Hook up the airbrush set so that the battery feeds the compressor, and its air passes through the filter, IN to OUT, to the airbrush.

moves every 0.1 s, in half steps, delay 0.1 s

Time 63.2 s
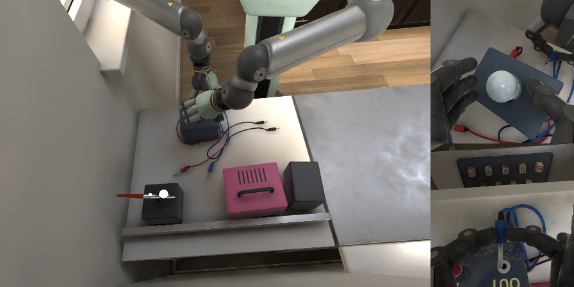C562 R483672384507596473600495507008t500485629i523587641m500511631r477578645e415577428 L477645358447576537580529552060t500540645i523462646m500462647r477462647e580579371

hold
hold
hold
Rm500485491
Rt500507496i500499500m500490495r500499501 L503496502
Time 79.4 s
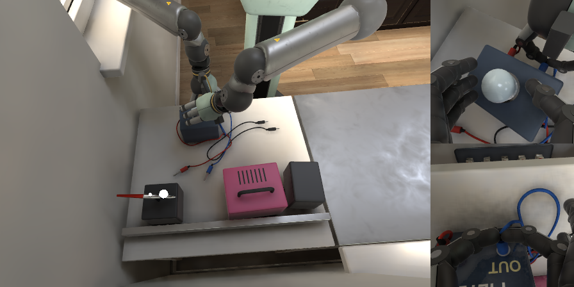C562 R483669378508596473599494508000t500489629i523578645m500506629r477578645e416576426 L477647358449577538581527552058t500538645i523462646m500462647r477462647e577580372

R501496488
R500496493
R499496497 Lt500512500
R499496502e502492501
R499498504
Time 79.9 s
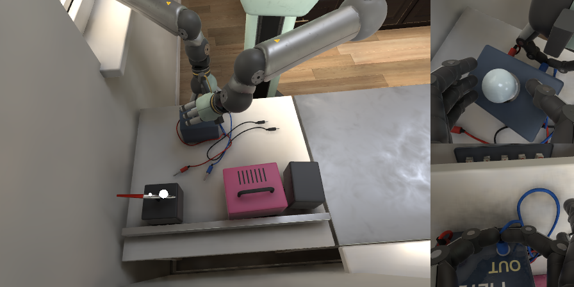C562 R483669378508596472600494508000t500488629i523578645m500506629r477577645e416576427 L477647357449577539581527553059t500539644i523462646m500462647r477462647e577580372

R498498506
R498498506
hold
Lt500511502
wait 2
R502500501
hold
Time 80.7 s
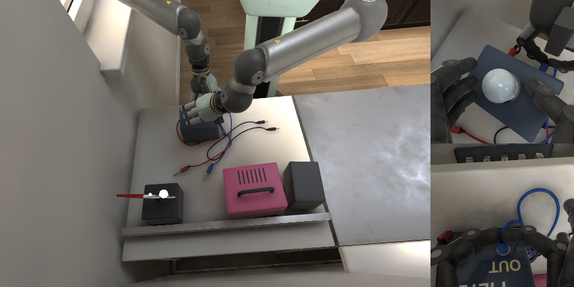C562 R483669378508596472600494508000t500489629i523578645m500506629r477577645e416575427 L477647357449577539580527553059t500539644i523462646m500462647r477462647e577580371

hold
hold
R500500500 Lt500511502
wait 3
Rm500476482r500501499
Rt500509493i500507497m500486490r500508496 Lt500511501
Rt500496498i500517491m500504498r500517490
Rt500487500i500523485m500517501r500522486
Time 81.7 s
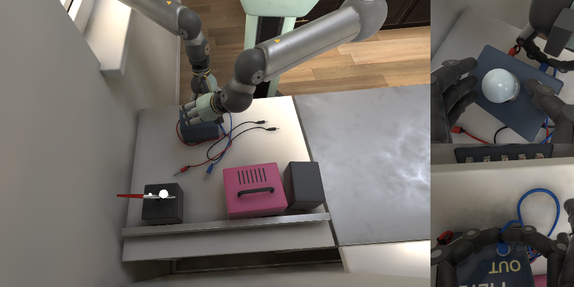C562 R483669378508596472600494508000t500488629i523580644m500506629r477579644e416575427 L477647357449577539581527553058t500538645i523462646m500462647r477462647e577580372

Rt500485500m500519501r500516489
R502498501m500517502r500510492
Rt500494500m500507501
Rt500498500i500503497m500501500
Rm500498500
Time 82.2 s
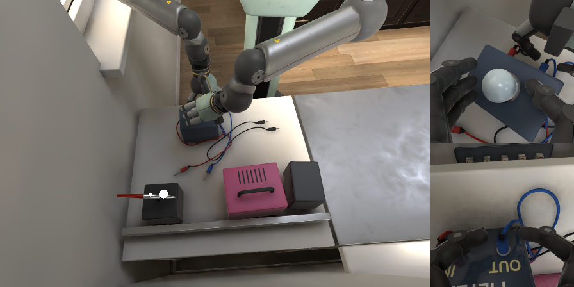C562 R483669378508596472600494508033t500475629i523600631m500525630r477601630e416575427 L477647357449577539581527553058t500538645i523462646m500462647r477462647e577580372

Ri500503497
L502518501
Rt500501500 L502500501
L503482502
L509468501
R504492505 L517460497t500499500
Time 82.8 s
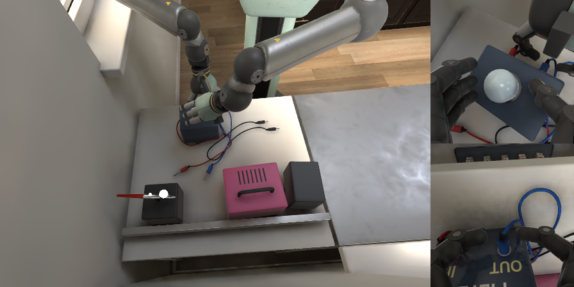C562 R483669377508596472599494508032t500474629i523600631m500524630r477602629e416575427 L477646357449577538581527553062t500542646i523462646m500462647r477462647e578579371

R499478512 L538464490t500494499
R496460517 L561474481t500492499
R499436512500502500500 L580478470
R501418506502504501500 L590480466
R501404496501506503500e508444506 L597482464
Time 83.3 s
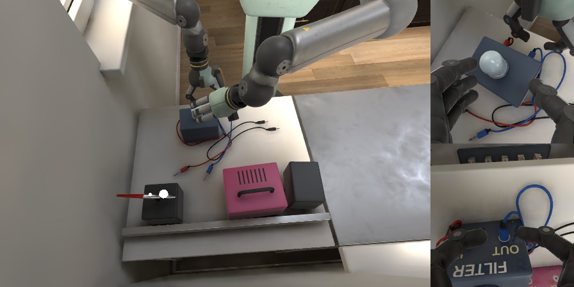C562 R483661380508596472600494508032t500474629i523600631m500524630r477602629e415572430 L489637352448577537580529552061t500541645i523462646m500462647r477462647e591575368

R498404482501510503500e518424502 L598482465
R492416454502520501500e526418493 L599482463
R487438426500530500500e538426480 L597484464
R479460409500534500500e543446464 L595484462e550474505
R476474400500536500500e544468452 L595484465
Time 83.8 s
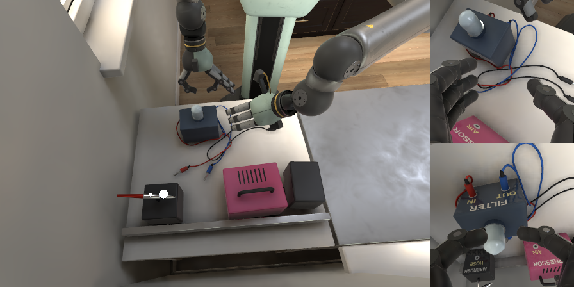C562 R481638370503596472600494493032t500474629i523600631m500524630r477602629e420553430 L515632342448577537580529552060t500540645i523462646m500462647r477462647e610571367

R477488401499536502500e545486443 L586482469
R476500402499536502500e547498440 L573486474e524476507
R475514404497536501500e548510439 L555490482500500500500e516474506
R474530406497536501500e548520436 L539492488e507480504
R475550416497536501500e548532436 L521496494
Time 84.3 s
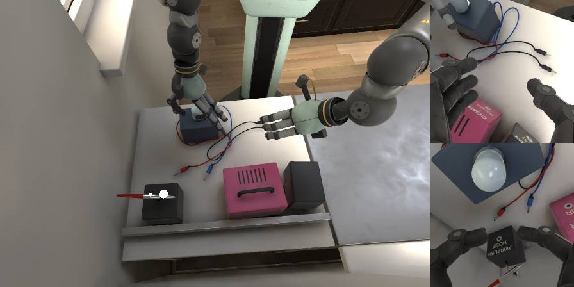C562 R473637342493596473591495460032t500474629i523600631m500524630r477602629e432549416 L537629333448577537580529552060t500540645i523462646m500462647r477462647e621564369

R477566427497534501500e546544439
R478580442497530501500
R481590453497526501500 L499498504
R483590464497522501500
R486586474497518501500
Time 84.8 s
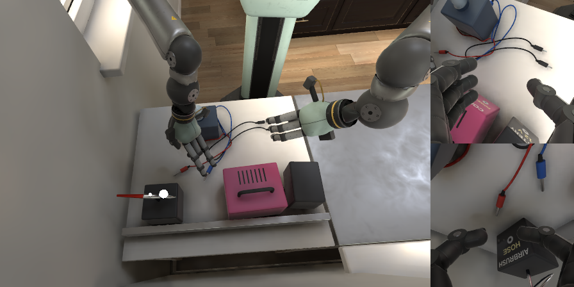C562 R466655323485596476575495434032t500474629i523600631m500524630r477602629e443560401 L539628332448577537580529552060t500540645i523462646m500462647r477462647e622563369

R489568483499514502500
R494546491500510500500
R498522496
R499506502
hold
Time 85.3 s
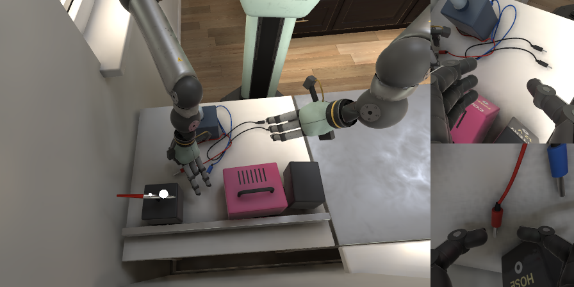C562 R463671318483596479566495425032t500474629i523600631m500524630r477602629e448571395 L539628332448577537580529552060t500540645i523462646m500462647r477462647e622563369

hold
hold
hold
L499500504
R502496504
hold
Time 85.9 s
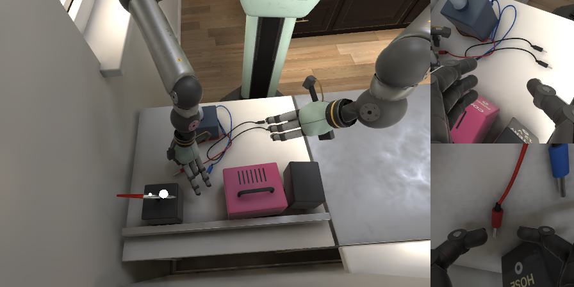C562 R463672318483596478566495425032t500474629i523600631m500524630r477602629e448571395 L539629332448577537580529552060t500540645i523462646m500462647r477462647e622563369

L501500503
hold
Ri500503498
R501502503500502500500t500503500m500497500 L501498503
R499506504500504500500t500503499i500501499m500494498r500498502
R499510504499506502500t500501500i500501499m500499500r500501500
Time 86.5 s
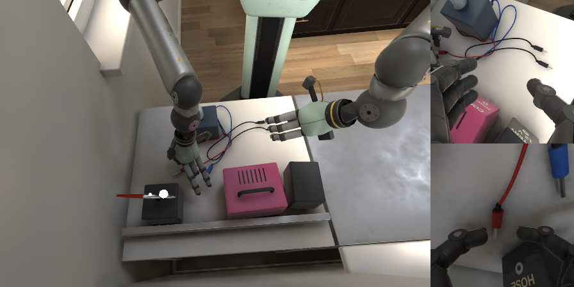C562 R463672318482596478565495425029t500475629i523602630m500522630r477602629e448571395 L539629332448577537580529552060t500540645i523462646m500462647r477462647e622563369

R501510503499506502500t500502499m500497499r500500501
R502508504500504500500t500506497i500496504m500491496r500496503
R502508504498504499500t500501501i500501500m500501501r500499500
R499508504498504499500t500499501m500503502r500502498
R499510504500504500500
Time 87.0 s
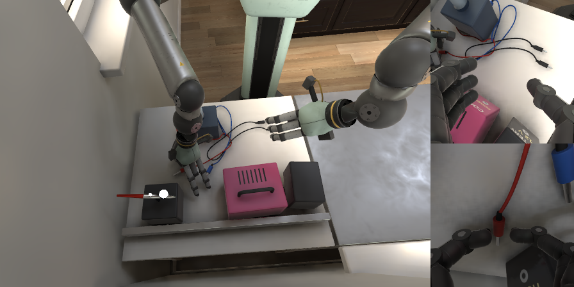C562 R463675319481596479562495422021t500479628i523602630m500517629r477600631e449573394 L539629332448577537580529552060t500540645i523462646m500462647r477462647e621563369

R501510503r500502499
R502510501
R502508501
R501506503
R501506503
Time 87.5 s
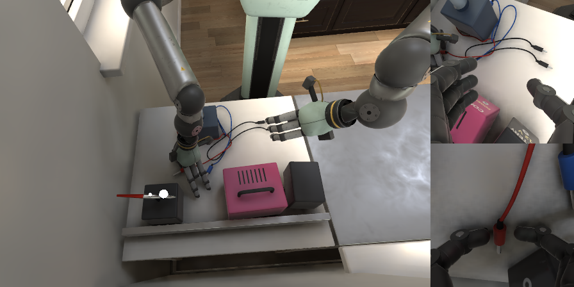C562 R463678319481596479561495421026t500477629i523602630m500521631r477603629e449575394 L539629332448577537580529552060t500540645i523462646m500462647r477462647e622563369

R501498503i500499501
Rt500500501
hold
Ri500501499
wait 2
R501498503t500503500m500497500
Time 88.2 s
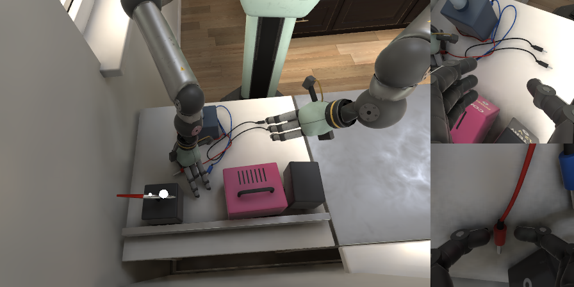C562 R463678319481596479561495421025t500478629i523602630m500521631r477603629e449575394 L539629332448577537580529552060t500540645i523462646m500462647r477462647e621563369

Rt500505500m500495500
Rm500495500
Rt500504500m500495500
Rt500503500m500495500
Rt500503500m500495500
Rt500503500m500495500
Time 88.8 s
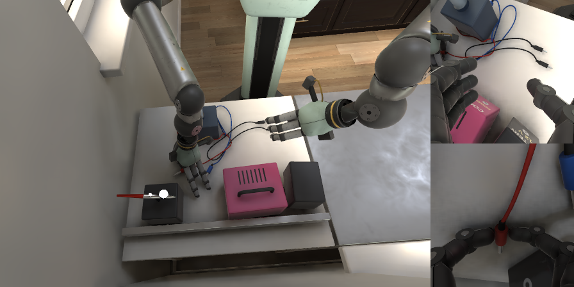C562 R463678319481596479561495421014t500483629i523602630m500514631r477603629e449575394 L539629332448577537580529552060t500540645i523462646m500462647r477462647e622563369

Rt500500499m500498499
Rt500503497i500499501m500492495r500498502
Rt500507495i500496504m500487491r500494505
Rt500509495i500493506m500486491r500492506
R501500503t500510495i500492506m500486492r500493505
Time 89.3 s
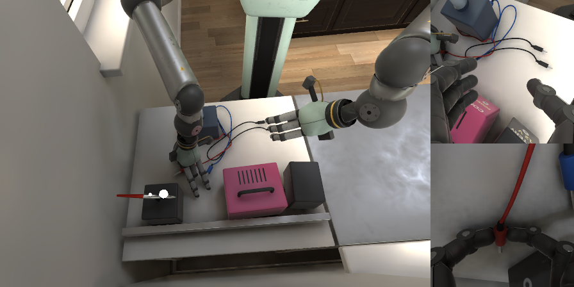C562 R463678319481596479561495421009t500484628i523601631m500510629r477601631e449575394 L539629332448577537580529552060t500540645i523462646m500462647r477462647e622563369

R499494504m500487493r500494505
R501476506500498500500i500493506r500493504
R504456508502490501500i500494505m500486493r500493504
R512434515502474501500i500493504r500493504
R520420523500458500500i500494504r500493504
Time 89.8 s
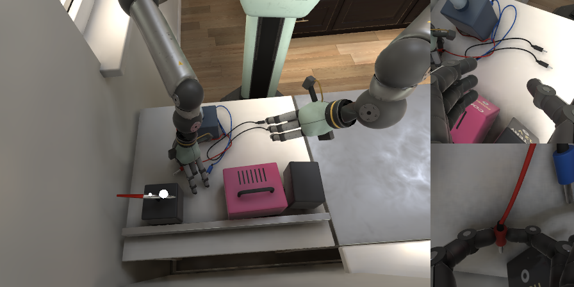C562 R464673319482596479563495423008t500485628i523594637m500510629r477588640e447572395 L539629332448577537580529552060t500540645i523462646m500462647r477462647e621563369

R533420529500448500500
R549428531502440501500i500494504m500486492r500493503e482450527
R567442526502440501500e497458515
R581454523502444501500i500497501r500496502e509468504
R590466520503446499500e518478495
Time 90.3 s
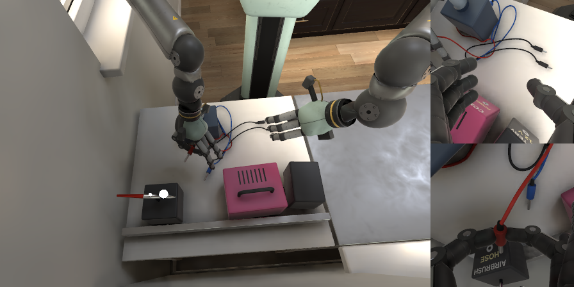C562 R475654326494596472592495462008t500485628i523585643m500510630r477579644e440559403 L539629333448577537580529552060t500540645i523462646m500462647r477462647e621563369

R593478516501450498500i500499500e525486488
R593494512500454500500i500496502e532494481
R587516507500460500500e539508471
R575546500501468498500e539526466
R552568494501478498500
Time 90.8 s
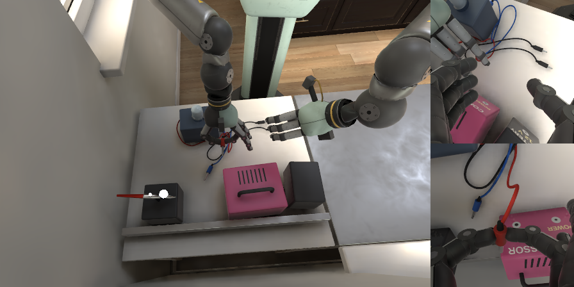C562 R500650329506596472600495507008t500485628i523581644m500510630r477578645e447556400 L539629332448577537580529552060t500540645i523462646m500462647r477462647e621563369

R521580490500488500500
R498574484
R491558482498498499500
R494536484
R497514493
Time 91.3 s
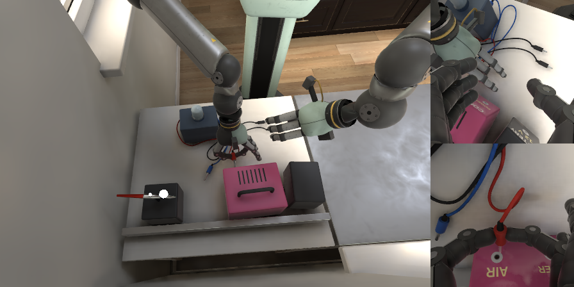C562 R506670325510596474598495518008t500485628i523580645m500510630r477577645e453567393 L539629332448577537580529552060t500540645i523462646m500462647r477462647e621563369

R500502500
R499498502
hold
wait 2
R500494500498502499500
R500490500496504499500
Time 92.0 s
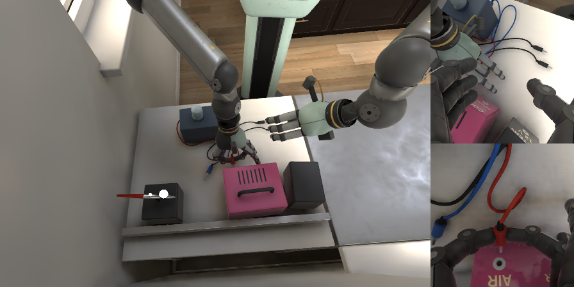C562 R506672324510596473598495518008t500485628i523580645m500510630r477577645e453568393 L539629332448577537580529552060t500540645i523462646m500462647r477462647e621563369

R498490499496506499500
R499490497496506499500
R499492494496504499500
R500494493497502501500
R501496491
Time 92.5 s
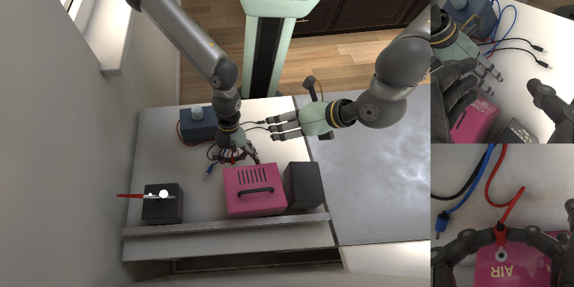C562 R505670323509595469599495514008t500485628i523580645m500510630r477577645e452568393 L539629332448577537580529552060t500540645i523462646m500462647r477462647e621563369

R503498492
R502498494
R500498493
R500500493
R500502493
